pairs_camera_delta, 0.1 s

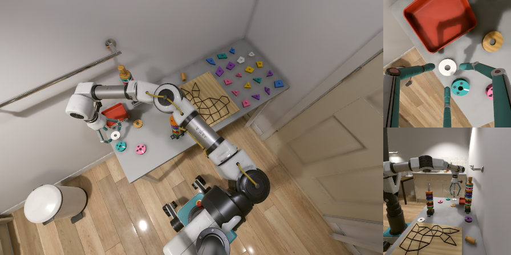R -427 28 956, 0 36 93, 87 46 -18, 63, tips 0 -38 200, 33 19 199, -33 19 199. Camera 1721, 0 -36 -93

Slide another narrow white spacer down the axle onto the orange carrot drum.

position x=+0 y=+2 z=+5 grip=+1 thumb thumb_x=+0 thumb_y=+0 thumb_z=+0 index index_x=+0 index_y=+0 index_z=+0 middle middle_x=+0 middle_y=+0 middle_z=+0
